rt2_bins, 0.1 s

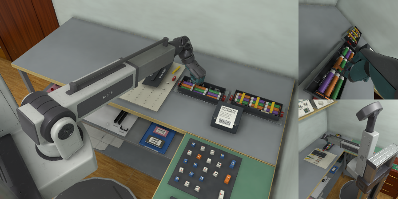R 768 52 67, -12 3 -99, 42 -91 -8, 0, tips 23 41 123, 22 56 121, 6 36 87, -9 31 79, -18 32 70. Base. Camera -8 -618 1030, 40 55 -73, 80 -60 -2

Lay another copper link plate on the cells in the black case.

0 127 128 124 129 129 133 255 128 128 128 128 128 128 128 128 128 128 128 128 128 128 128 128 128 128
